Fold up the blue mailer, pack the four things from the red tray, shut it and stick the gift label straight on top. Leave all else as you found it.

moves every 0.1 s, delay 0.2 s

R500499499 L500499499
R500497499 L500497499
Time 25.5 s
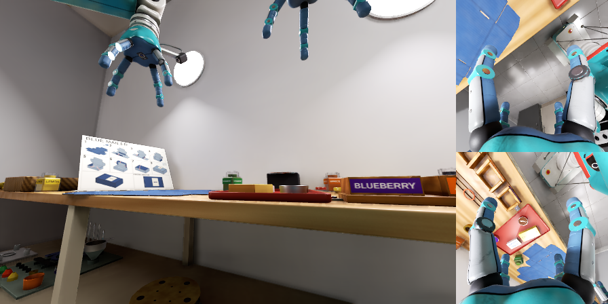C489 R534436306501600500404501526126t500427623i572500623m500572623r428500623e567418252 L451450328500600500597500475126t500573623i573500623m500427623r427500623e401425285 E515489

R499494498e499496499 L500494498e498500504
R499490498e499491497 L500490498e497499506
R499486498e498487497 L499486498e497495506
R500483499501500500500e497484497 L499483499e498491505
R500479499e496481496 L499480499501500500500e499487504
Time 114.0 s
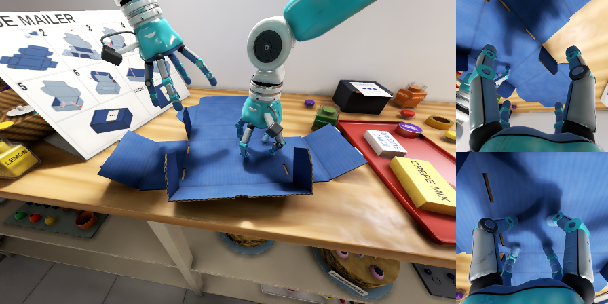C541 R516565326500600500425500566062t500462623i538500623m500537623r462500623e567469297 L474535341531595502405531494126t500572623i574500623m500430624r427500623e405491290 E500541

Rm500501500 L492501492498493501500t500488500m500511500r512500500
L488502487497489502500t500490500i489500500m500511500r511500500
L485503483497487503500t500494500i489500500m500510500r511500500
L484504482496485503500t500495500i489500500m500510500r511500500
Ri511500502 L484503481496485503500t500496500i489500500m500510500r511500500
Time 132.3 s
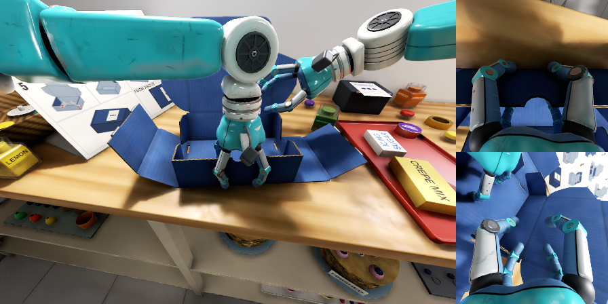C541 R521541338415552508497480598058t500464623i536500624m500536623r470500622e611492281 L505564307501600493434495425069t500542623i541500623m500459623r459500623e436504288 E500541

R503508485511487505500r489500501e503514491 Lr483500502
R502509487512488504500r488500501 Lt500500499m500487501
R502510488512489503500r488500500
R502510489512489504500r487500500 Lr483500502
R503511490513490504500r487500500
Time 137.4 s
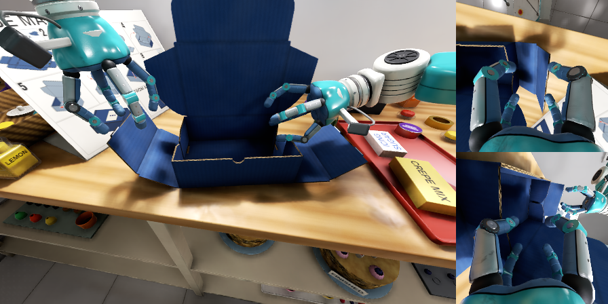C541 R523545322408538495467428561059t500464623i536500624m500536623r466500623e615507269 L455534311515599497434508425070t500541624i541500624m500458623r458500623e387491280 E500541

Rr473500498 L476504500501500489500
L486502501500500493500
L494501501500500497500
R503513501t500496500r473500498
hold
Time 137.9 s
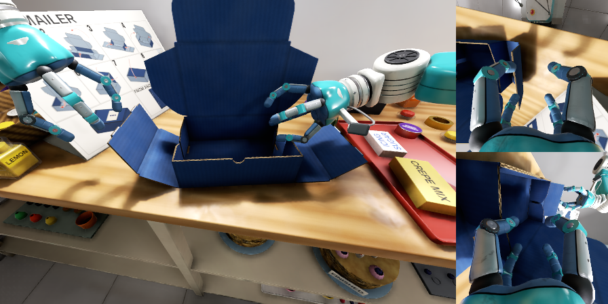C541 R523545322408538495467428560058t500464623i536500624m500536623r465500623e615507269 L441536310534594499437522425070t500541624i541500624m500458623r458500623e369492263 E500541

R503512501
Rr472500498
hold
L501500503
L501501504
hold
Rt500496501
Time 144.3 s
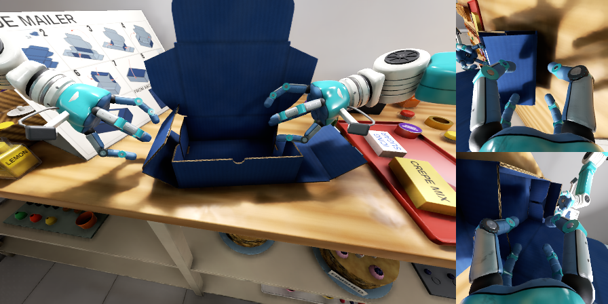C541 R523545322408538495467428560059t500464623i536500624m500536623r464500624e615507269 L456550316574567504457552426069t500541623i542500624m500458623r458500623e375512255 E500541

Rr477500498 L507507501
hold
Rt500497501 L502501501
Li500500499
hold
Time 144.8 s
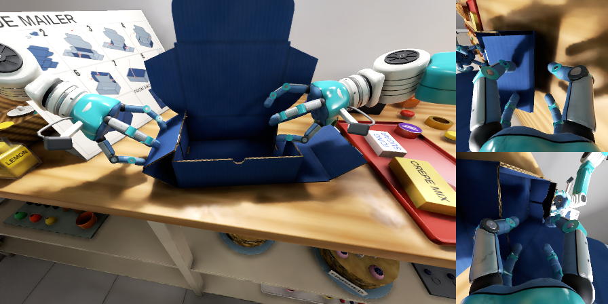C541 R523545322408538495467428561058t500464623i536500624m500536623r465500623e615507269 L459553316575566504458553427070t500541623i542500624m500458623r458500623e377515255 E500541

hold
L508497502500500497500
Rt500497500r475500499 L516494502500500495500
L519494502500500494500
L518494502500500494500
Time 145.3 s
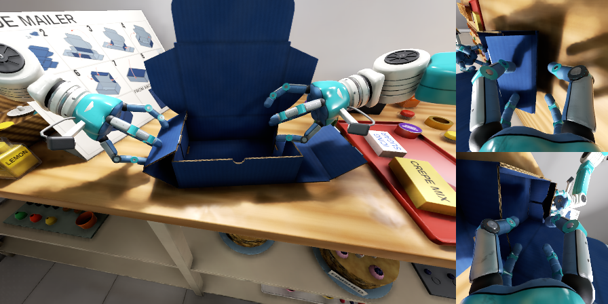C541 R523545322408538495467428561058t500464623i536500624m500536623r465500623e615507269 L461553317577564504459554427070t500541623i542500623m500458623r458500623e378516255 E500541

L517493502500500495500
L518492502500500497500
L519494503
L520498503
L517503503500500505500
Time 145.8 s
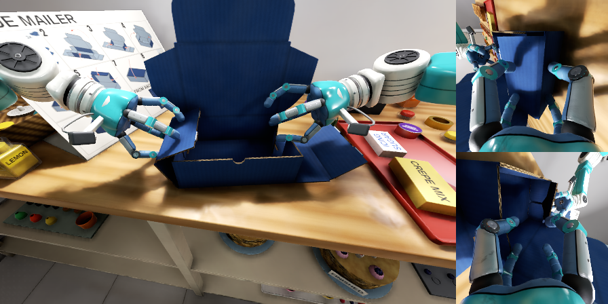C541 R523545322408538495467428561058t500464623i536500624m500536623r465500624e615507269 L471549317582557505464558427070t500541623i542500623m500458623r458500623e382519257 E500541

L514507502499500509500
L511505501
Rr475500498
L508502500500501499500t500500501r502500502
hold
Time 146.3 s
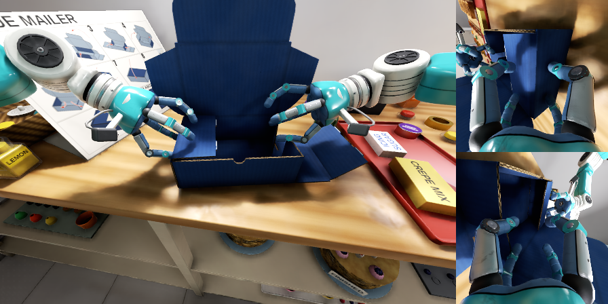C541 R524545322408538495467428560058t500464623i536500624m500536623r465500624e615507269 L476550318576565505459554426070t500542623i542500623m500458623r457500622e386517262 E500541

hold
L508503500499502502500t500496500i496500500m500504500r505500501
L509505500499502506500t500488500i488500501m500512500r512500501
L508505500499501508500t500488500m500512500r512500500
L508504500499501508500t500488500i489500500m500505500r512500500
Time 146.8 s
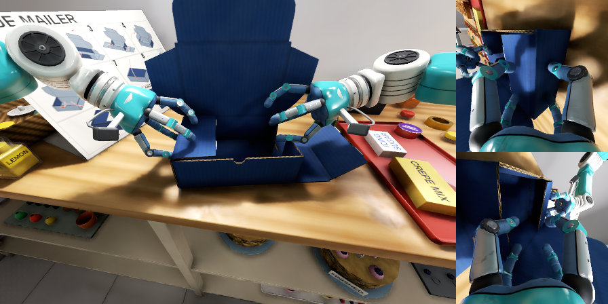C541 R523545322408538495467428560058t500464623i536500624m500536623r465500623e615507269 L476551318573568505457552426068t500541623i540500623m500460623r456500623e386517263 E500541

L508504501499501507500t500494500i498500500m500496500r500500499
L508505501499500507500t500496498i495500498m500505498r505500498
L507507501499500508500t500493498i492500497m500510497r509500498
L506509501499500508500
L504510501499500508500
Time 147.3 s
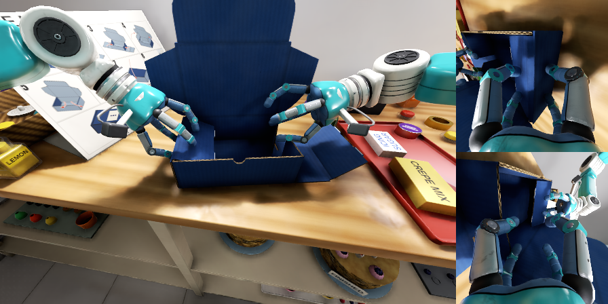C541 R523545322408538495467428560058t500464623i536500624m500536623r465500623e615507269 L476553318560580503448542426056t500537623i531500623m500467623r460500623e389513269 E500541

L504510501499500508500m500504499
R503510501r476500499 L503512501500500506500i498500500
R503508501t500496500 L502513501500500504500
R503506501 L501512500499500502500
R503504501 L500511500
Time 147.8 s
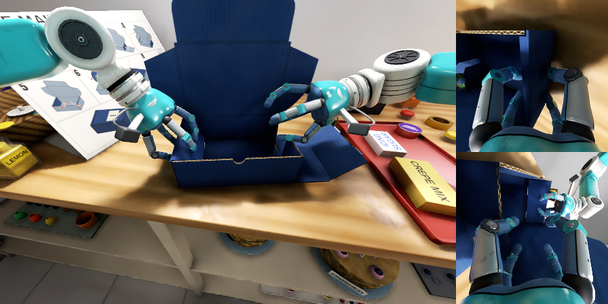C541 R523544322408538495467428561058t500464623i536500624m500536623r464500623e615507269 L476557318548588503442534426044t500532622i525500621m500475621r466500622e392511273 E500541

Rt500498500 L500511500500500500500t500494499i492500498m500507499r508500499
Rr481500498 L501511499t500493498i491500497m500509498r509500498
Rr483500499 L501511499t500493499i490500497m500510498r510500498
Rt500501500r485500499 L502511499t500493499i491500498m500509498r510500498
Rr486500499
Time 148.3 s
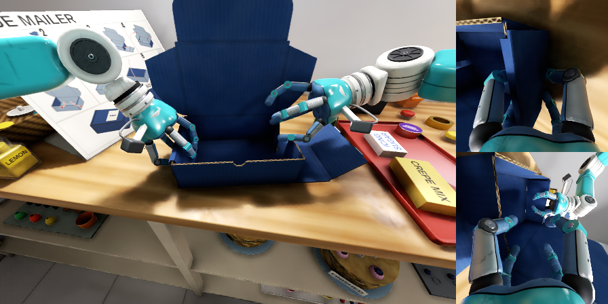C541 R524544322408538495467428561061t500462623i536500624m500536623r459500624e616506269 L476562317547588503442533426037t500528621i522500621m500478621r469500622e393512272 E500541

Rt500501500r488500499 L502510498r510500498
Rt500501500r489500499 Li492500497
Rt500502500r490500499
Rr490500500 L502509498t500492498i490500496m500510496r512500497
Rt500501500r491500500 L500505499499500503500i489500496m500511496r513500497
Rr491500500 L499501500499500506500t500491497
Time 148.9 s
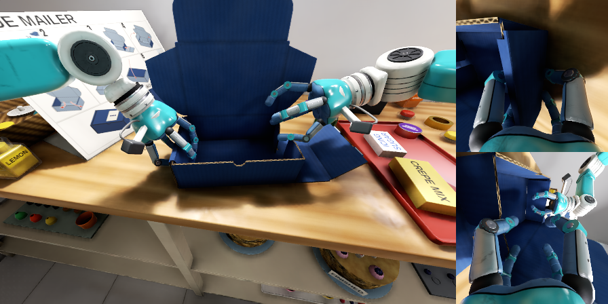C541 R524544322408538495467428561059t500464623i536500624m500536623r460500623e616506269 L476562318547588503442533426036t500528622i522500621m500478621r470500622e393513272 E500541

Rr491500500 L498498500499500507500m500512495r513500496
R500506500r491500500 L497497500499500506500i489500496
Rr491500501 L497497500499500506500i488500495
L496498500499500505500t500494498r510500497
Lm500512495
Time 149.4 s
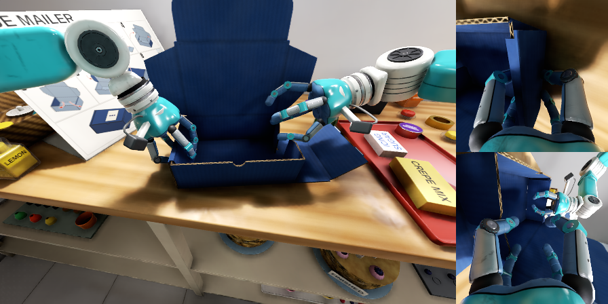C541 R524544322408538495467428561058t500464623i536500624m500536623r463500623e615506268 L475561317537593502439526425033t500525621i521500621m500479621r473500621e395510275 E500541

Rr490500501
L496502500i488499495r508499498
L496505499i488499494m501513494r507499497
Rr491500500 L496508499500500500500i488499495m501513495r507499498
L496512498500500499500t500496499i488499495m501513495r507499498
L496515498i489499496m502512495r507499498
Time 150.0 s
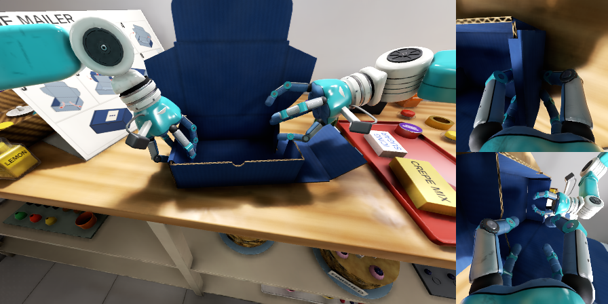C541 R524544322408538495467428561058t500464623i536500624m500536623r463500624e615506269 L475561317535594502438525425032t500524621i521500621m500479621r474500621e396510276 E500541

Rr492500500 L496517497m500511496r508500498
Rr493500500 Lt500496499
hold
hold
Rr493500500 L499508499t500498499i494500498m500506498r504500499
Rr494500500 L502501500498500502500t500501500i499500500m500501500r501500500
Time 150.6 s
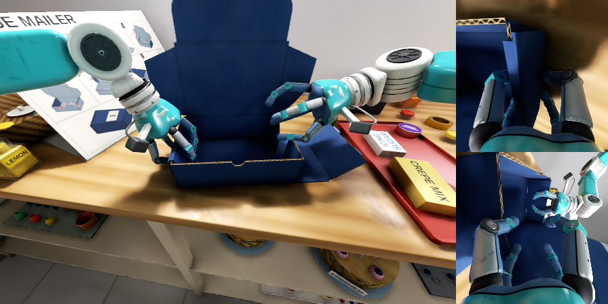C541 R524544322408538495467428561058t500464623i536500624m500536623r463500624e615506269 L475562318537593504439527426032t500524621i522500621m500478621r474500620e395511275 E500541

L503498500498500507500t500501500i501500500m500499500r499500500
L504497500498501513500
L504498500499501516500e521486519
L504498500499500515500
L502498500499500509500
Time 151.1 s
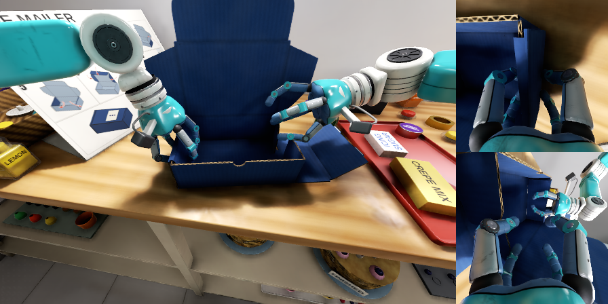C541 R524544322408538495467428561058t500465623i536500624m500536623r465500623e616506268 L476561317526596501436518425035t500526621i523500621m500477621r473500621e400508279 E500541

hold
L501499500500500501500t500497499
Rt500499500r491500500 Lr501500499
Lt500499501i499500501m500501501r501500501
Rr491500501 L500498500t500491497i487500495m500513495r513500496
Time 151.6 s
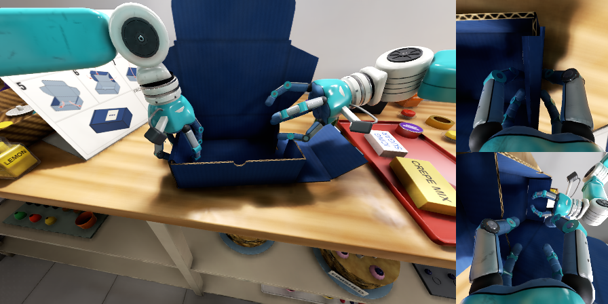C541 R524544322408538495467428561057t500465623i536500624m500536623r465500623e616506268 L476561317512599500434508425036t500527622i523500621m500477621r472500621e405504283 E500541

Rt500498501r490500501 L499498500t500483493i476500488m500524488r524500490
L498499500t500480490i474500485m500526485r527500487
L498500500500500499500t500482491i476500486m500523486
Rt500498500 L497499500500500495500i479500488m500521488r525500487
Rr490500501 L497498500501500491500i482500490m500518490
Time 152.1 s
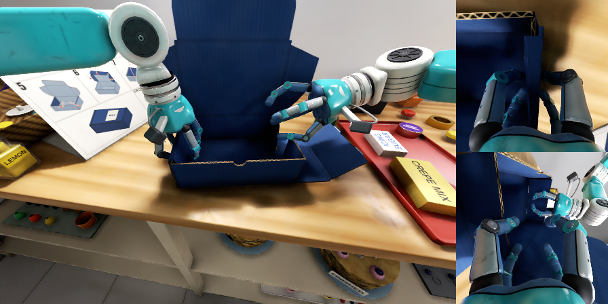C541 R524544322408538495467428561058t500465623i536500624m500536623r465500623e615506268 L476561317512599500434508425028t500523621i518500620m500482620r476500621e405504283 E500541

L497498500501500489500t500488494r521500489
L497498500501500488500
L498498500500500488500t500493497
L498497500500500488500t500496498i488500492m500513492r513500493
L498498500501500489500t500494497i485500490m500516490r516500492
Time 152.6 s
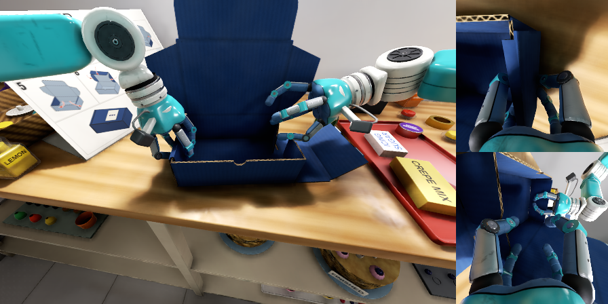C541 R524544322408538495467428561058t500464623i536500624m500536623r464500624e616506269 L474561317527596502437519425013t500515618i512500618m500488618r483500618e398507279 E500541

Rr491500500 L498498500501500490500i484500489m500516489
Rt500498500
L500494500501500494500r517500491
hold
hold
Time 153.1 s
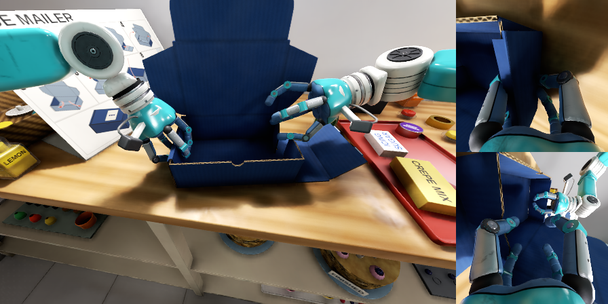C541 R524544322408538495467428562058t500465623i536500624m500536623r465500623e615506268 L473561317539592502440527425015t500515618i513500619m500487619r482500619e393510274 E500541

L501496500500500499500
L501498500500500503500
L501500499500500506500
L502502499500501508500
Rr490500500 L502504499499500509500
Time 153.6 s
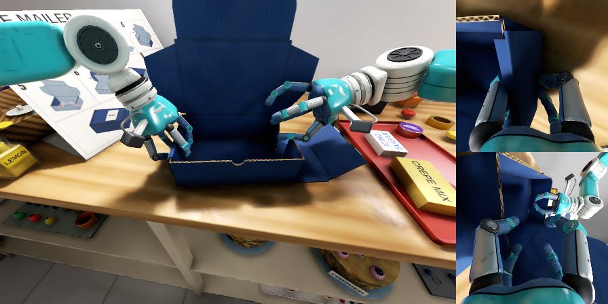C541 R524544322408538495467428561058t500465623i536500624m500536623r465500623e616506269 L473561317534594502438524425014t500515618i512500619m500487619r482500618e395508276 E500541

L502505499499500509500i486500490
L502505499499500510500
Rt500497500 L503505498499500511500i487500492m500513492
L503507498499501512500
L503509497499501511500t500493496i489500493
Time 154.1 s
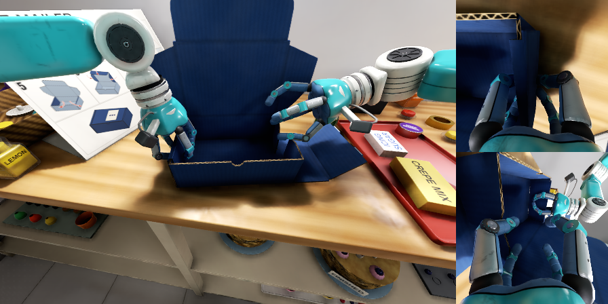C541 R524544322408538495467428561058t500465623i536500624m500536623r465500623e616506269 L474562318516599501435511425012t500515618i511500617m500489617r483500618e402506281 E500541

Lm500512493r515500492
L501509497499500502500i488500493
hold
Rr490500501
L501508498498500500500t500495498i491500495m500510495r513500494
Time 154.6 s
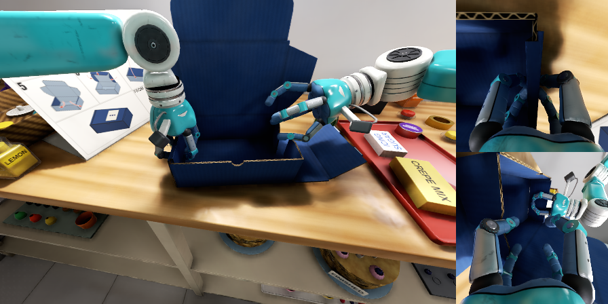C541 R524544322408538495467428561058t500465623i536500624m500536623r464500623e615506269 L474562318502600501434502425012t500516618i510500616m500490617r483500618e408504285 E500541

L501505498499500494500t500498500i495500498m500505498r508500497
L500503498500500488500t500501501i499500500m500502500r504500499
L501500498500500485500t500503502i501500501m500499501r502500500
Rt500497501r491500500 L501498499500501485500t500504502i503500502m500497501r499500501
L501495499501501485500t500505502i504500502m500496501r497500501
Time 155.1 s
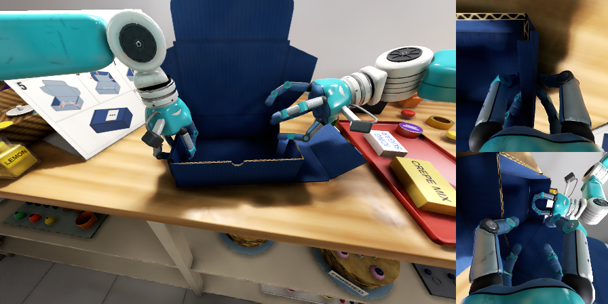C541 R524544322408538495467428561058t500464623i536500624m500536623r464500624e616506269 L474562318514599501435510425014t500516618i511500617m500489618r483500619e405505283 E500541

Rt500497501 L500493499501500486500t500505502i506500502m500495502r496500501
L499494499501500486500t500504501i505500502m500495502r497500501
Rr491500500 L498497500500500487500t500501500i501500500m500499500r502500499
L498498500500500492500i501500500r502500500
Lt500501500i502500500m500498500r500500501
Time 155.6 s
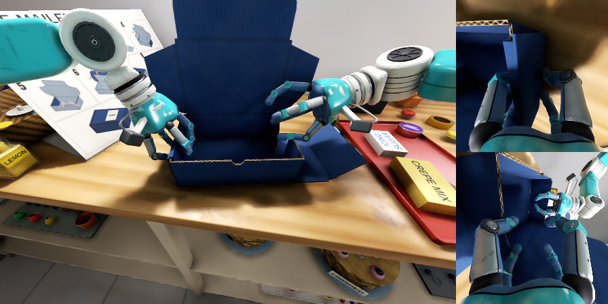C541 R524544322408538495467428561059t500464624i536500624m500536623r464500623e615506269 L474559317540592502440528425026t500523621i517500620m500483620r477500621e394509275 E500541

Rt500498500 Lm500498501r499500501
Rr491500501 Li502500501
hold
Lr500500499
L499501499
Rt500498500 L498502498t500497500i496500499m500503499r504500499
Rr492500500 L498502498t500496500i495500499m500505499r505500499
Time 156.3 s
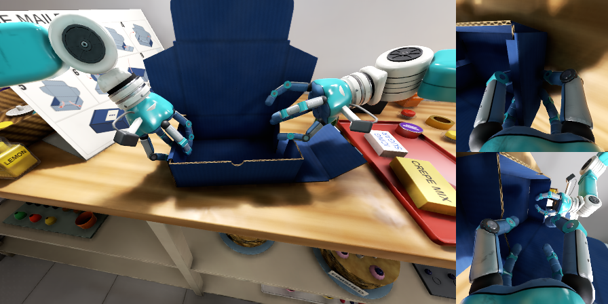C541 R524544322408538495467428561059t500464623i536500624m500536623r464500624e615506269 L474559317544590502441531425029t500524621i519500621m500482620r476500621e392510273 E500541

Lt500495499i494500498m500506498r506500499
Lt500500502i501500503m500494503r499500503
Rt500498500 Lt500500502i507500503r494500503
Lt500500502
Lt500497501i505500501
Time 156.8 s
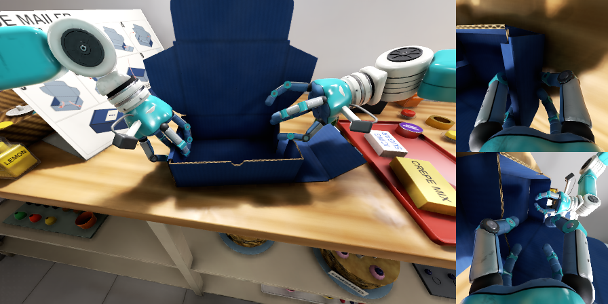C541 R524544322408538495467428561058t500464623i536500624m500536623r464500623e615506269 L473560317544590502441531425023t500520621i516500620m500484620r480500621e391510273 E500541

Lt500496500
Rt500498500 Lt500495500
Lt500494497i490500496m500510496r511500496
L500498499t500486492i478500489m500521489r522500489
Lt500480487i470500481m500530482r531500482
Li476500485m500524485r523500486
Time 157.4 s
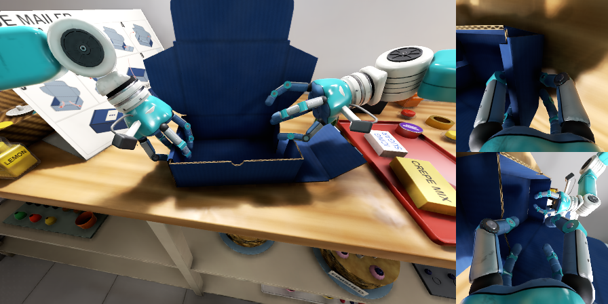C541 R524544322408538495467428561058t500464623i536500624m500536623r465500623e616506269 L473560317544590502441530425026t500518623i521500623m500479622r476500623e391510273 E500541

Lt500488494i486500493m500514493r514500494
Lt500488493i485500492m500515492r515500492
L501498499501500499500t500485491i481500488m500519489r520500489
L502499500501500503500m500520488
L503501501500500507500
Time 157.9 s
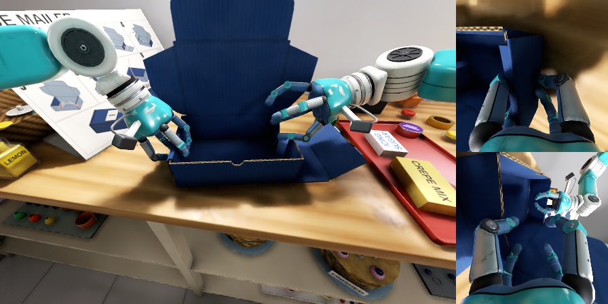C541 R524544322408538495467428561058t500464623i536500624m500536623r465500623e615506269 L473560316542591502440530425017t500515621i515500621m500485620r483500620e392510273 E500541

L503502501500500509500t500484490i480501487m500520487r521500487
L503503501500500510500i479501486m500521486r522501486
Rt500498501 L503505501499500511500i479501487m500520487r522501486
L504506500499500511500i480501488r522501486
L504508500499500511500i481501489m499519489r521501487
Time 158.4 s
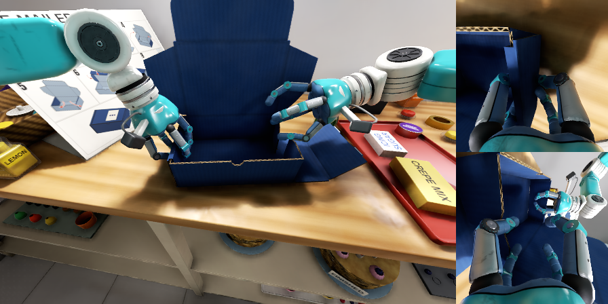C541 R524544322408538495467428561058t500464623i536500624m500536623r465500623e616506269 L473560317529596503437521425014t500514620i513500619m500487619r484500620e396508277 E500541

L504509500499500511500
L503511499498500511500i481500488m500519489r520500488
L503513499498500510500
Rr492500501
Rt500497500 L502513499499501502500
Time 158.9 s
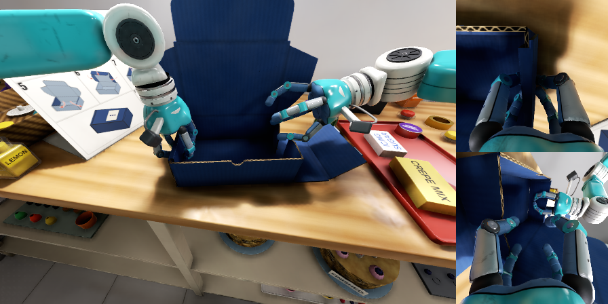C541 R524544322408538495467428561058t500465624i536500624m500536623r464500623e615506269 L474561317508600502434507425011t500513620i511500618m500489618r485500619e405505283 E500541

hold
hold
R504498500498500498500t500496500i501500500m500501500r492500500 L501508499499500497500i483500489m500517490r519500489
R507492500498500495500 L501504499499501495500t500495496i493500496m500507496r509500495
R512491500499501490500t500498500 L501500499499501494500t500512502i513500503m500487503r491500502
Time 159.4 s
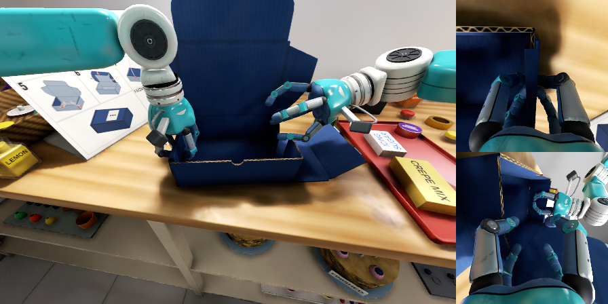C541 R524544322408538495467428561058t500465623i536500624m500536623r463500624e615506269 L474561317503600502434503425011t500514620i511500618m500489618r485500619e407504285 E500541

R516494498499501485500t500501500r502500500 L501495500500501494500t500521503i526500505m500475505r478500504
R518496497499502483500t500502500r506500500 L500491499500501495500t500525503i528500505m500472505r475500504e492495499
R518498497500502483500 L499487499t500517502i520500503m500480503
R518498497500501483500 L499482499500500502500t500507501i509500501m500491501r492500501
R518498497499501483500e504468507 L500476500499500506500t500501500i502500500
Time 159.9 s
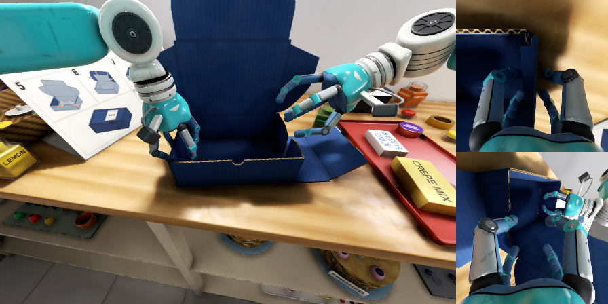C541 R531542321418557496454438564061t500462623i536500624m500537623r458500624e621494270 L474559317512599501434509426047t500531623i529500623m500471622r470500622e403504282 E500541

R518498497499501482500e502469507 L502468500499500506500
R518498497500502482500 L505463500500500504500r501500500
R518498496500502483500 L519470500500500503500
R518499496500501483500 L535484501500500503500
R520500497499501483500 L540505503500500503500
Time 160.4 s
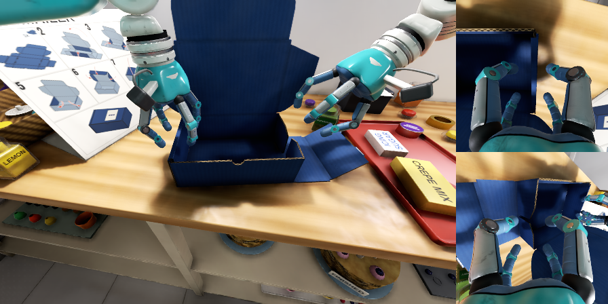C541 R542542320441580498438456565061t500463623i536500624m500537623r462500624e624478273 L475545317506600501433504426063t500538623i538500623m500462623r462500623e405496287 E500541

R521501498499502482500 L534522503500500502500
R522503497500502482500 L519534500500500501500
R525507497500501484500 L506539499
R530517498499501489500 L501533499
R533525500499501494500 L500523499
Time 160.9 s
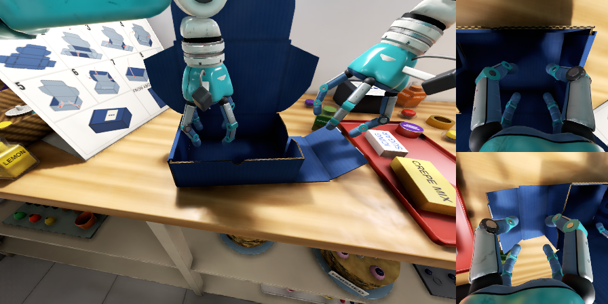C541 R553543319470595499430479568061t500463623i536500624m500537623r462500624e622469275 L491550318501600500433501426063t500538623i538500623m500462623r462500623e423497290 E500541

R528524499500501499500e508506492 L500511499
R518517500e506506493
R508508499500500501500e503506496
R502502499e501502499
L500500499
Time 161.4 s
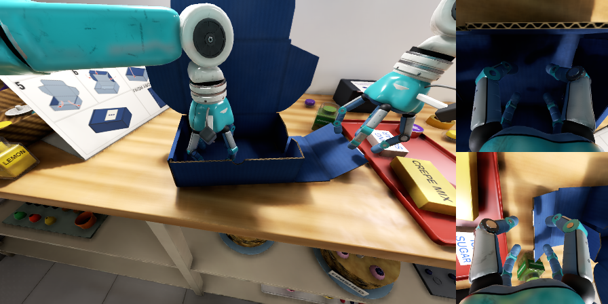C541 R568555318479598498429486569061t500463623i536500624m500537623r462500624e625472272 L491562318501600500433501426063t500538623i538500623m500462623r462500623e425503288 E500541

hold
hold
hold
hold
R499497497 L500499498
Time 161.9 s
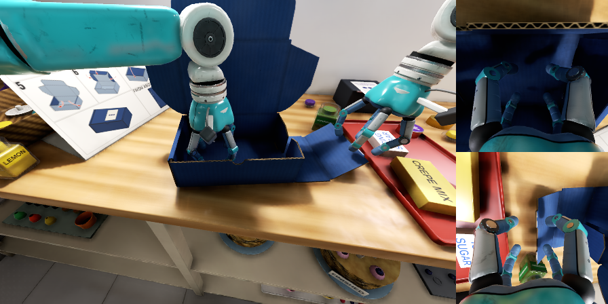C541 R569555318479598498429486569061t500463623i536500624m500537623r462500624e625472272 L491561318501600501433501426063t500538623i538500623m500462623r462500623e425502288 E500541

L500498498
R500497498
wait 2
R500499499
L500503499
L499512500499500501500
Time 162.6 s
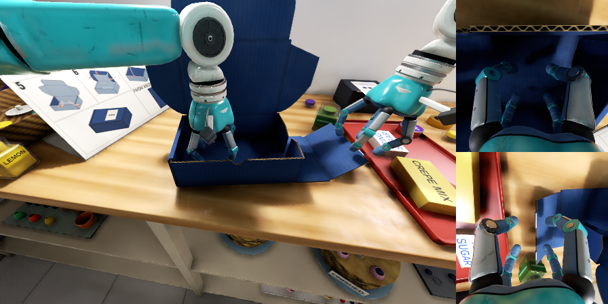C541 R568554318479598498429486569061t500463623i536500624m500537623r462500624e626471271 L491561318501600500433501426063t500538623i538500623m500462623r462500623e425502288 E500541

L499515500
L500511499
L499510498
hold
Lr500500501
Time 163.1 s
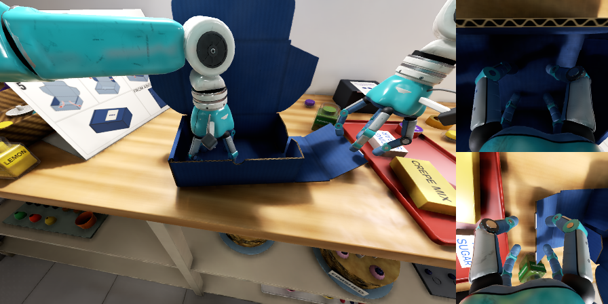C541 R569554318479598498429486569061t500463623i536500624m500537623r462500624e626472272 L491564319500600501433501426062t500538623i538500623m500463623r462500622e426504288 E500541

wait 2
R491506501500499506500 L499511498r500500502
R482513501501499511500 L499512498
R477517500501499513500 L499513498
R475516500500499514500 L499514498m500499501
R477512501500499514500 Lt500499501
